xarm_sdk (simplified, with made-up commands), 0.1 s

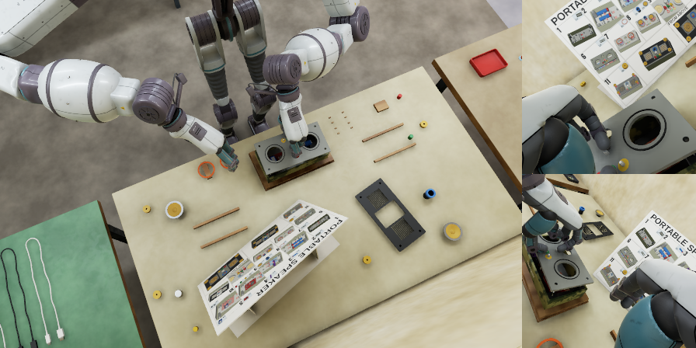R 440 -237 192, -1 0 -100, 82 57 0, 119, tips 21 -14 152, 30 130 154, 6 130 155. L 477 3 102, 4 1 -100, -100 0 -4, 12, tips 24 -35 134, 27 -78 136, 9 -55 79. Base. Camera 861 -262 1185, -29 12 -95, 41 91 -1
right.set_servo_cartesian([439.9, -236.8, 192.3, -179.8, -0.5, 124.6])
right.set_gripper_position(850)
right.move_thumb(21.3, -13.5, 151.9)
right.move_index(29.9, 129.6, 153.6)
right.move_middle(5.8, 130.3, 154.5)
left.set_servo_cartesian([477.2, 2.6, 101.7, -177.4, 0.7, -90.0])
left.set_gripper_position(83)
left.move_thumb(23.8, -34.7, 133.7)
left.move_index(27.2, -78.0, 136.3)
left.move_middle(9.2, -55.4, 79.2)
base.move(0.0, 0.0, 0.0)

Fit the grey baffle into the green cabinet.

right.set_servo_cartesian([439.8, -236.1, 192.4, -179.8, -0.5, 124.6])
right.move_thumb(21.3, -13.4, 152.0)
right.move_index(30.0, 129.5, 153.6)
right.move_middle(5.7, 130.2, 154.5)
left.set_servo_cartesian([476.6, 3.8, 97.7, -177.6, 0.2, -90.5])
left.set_gripper_position(0)
left.move_thumb(25.2, -48.7, 127.7)
left.move_index(29.3, -63.0, 128.3)
left.move_middle(9.4, -55.4, 79.5)
base.move(0.0, -0.1, 0.0)
